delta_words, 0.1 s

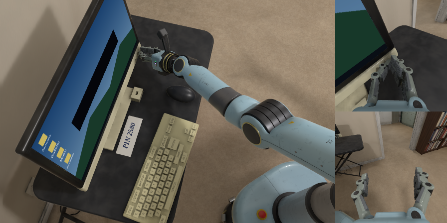R 745 763 751, -74 38 55, 59 -2 81, 104. L -62 857 632, -64 50 59, 76 30 58, 0. Camera 922, 3 90 43, 100 -3 0

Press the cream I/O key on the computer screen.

L right 10 up 2 near 2
